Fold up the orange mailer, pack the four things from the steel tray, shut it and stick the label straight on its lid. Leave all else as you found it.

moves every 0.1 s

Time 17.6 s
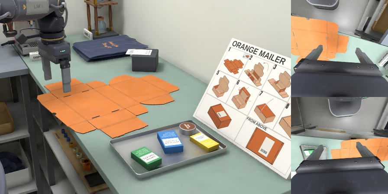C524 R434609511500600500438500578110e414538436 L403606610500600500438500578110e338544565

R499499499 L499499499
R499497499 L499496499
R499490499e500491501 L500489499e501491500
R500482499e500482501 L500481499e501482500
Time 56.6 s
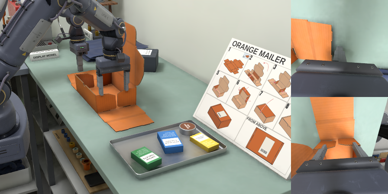C524 R470638566499600499411499455086e442538506 L426653659503600493455508589000e370542639

hold
hold
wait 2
L501499499
L501499498
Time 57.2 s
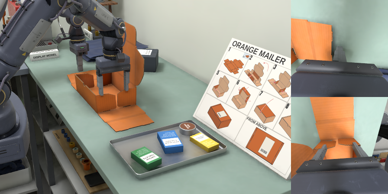C524 R470638566499600499411499455086e442538506 L426652658503600494454507589000e370542639

hold
hold
hold
R499509499 L500506497499500500500
R499511499 L501512494498500499500
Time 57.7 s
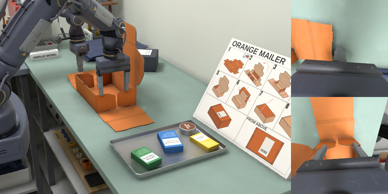C524 R470638566499600500411499455085e442538506 L426653658503600493454508589000e371542639

L504509489497500498500
L507500486495499497500
L507488487486499493500
L505477488476500488525
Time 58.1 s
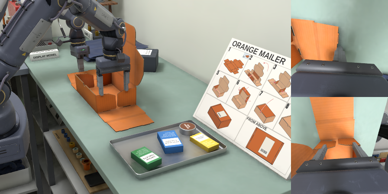C524 R470638566499600499411499455085e442538506 L428654653509598483454519587000e369544642

L510470480470500484500e467513526
L514468472470500484540e474516523
L517470467472500485540
L518475465476500487540
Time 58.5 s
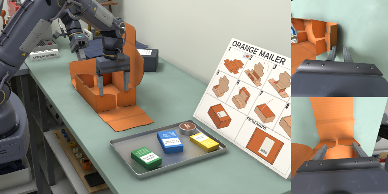C524 R470638566499600499411498454085e442539506 L433641643529578445464563569031e358550651

L520482461481500490535
L522488457487500493500
L523493456493500497500
L522495457
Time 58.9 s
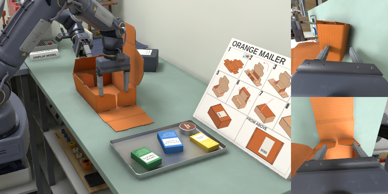C524 R470638566499600499411498454085e442539506 L442635626537561430472579554066e359553654

L518499465502500501500
L512502475504500502500
R500511499 L506502487
hold
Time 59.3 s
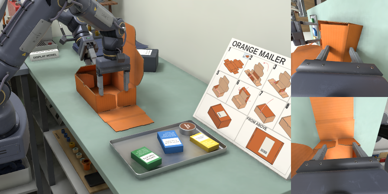C524 R470638566498600499411498454085e442539506 L448636615536564432470577557066e364551651

L500500499
hold
L500501499501500500493
L500503498506500503500
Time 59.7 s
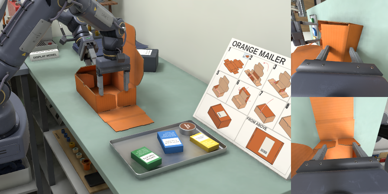C524 R470638566499600499411498454085e442539506 L448636615536565433470576557067e364551651

L500505497512500506491
L500506497516500508500
L500506498517500509491
L502507498519499507500
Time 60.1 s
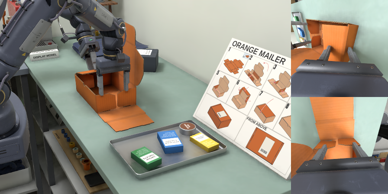C524 R470638566498600499411498454085e442539506 L448638614527582450462557573056e369544642

L504508499520497504497
L506508501523494499500
L507510502524492494495
L504512502525493491500
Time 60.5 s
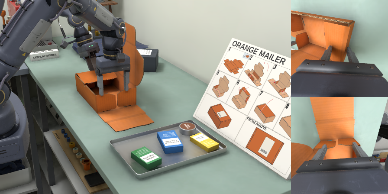C524 R470638566499600499411498455085e442539507 L450641615533593482456532584049e372535629

L502514501524495491492
L500515501522496492500e522486442
L500518498518498493500
L499518499516499494492
